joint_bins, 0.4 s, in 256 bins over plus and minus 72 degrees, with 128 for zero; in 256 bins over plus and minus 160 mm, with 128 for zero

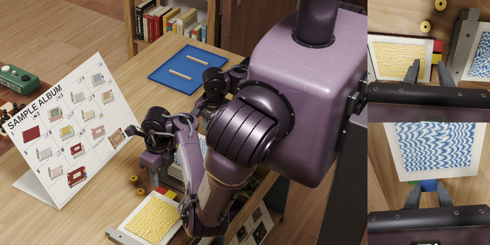R joints -2 -1 16 93 -55 -91 -51, 415 -258 60, 0 0 -100, 100 0 0, 31. L joints 12 -1 -47 84 66 -99 160, 418 24 97, -1 0 -100, 0 -100 0, 35. Torso joints 927. Base. Camera -228 842 1204, 43 -62 -65, -83 -56 0

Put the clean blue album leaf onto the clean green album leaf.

128 131 126 126 129 131 129 0 128 128 128 128 128 128 128 81 128 128 128 128
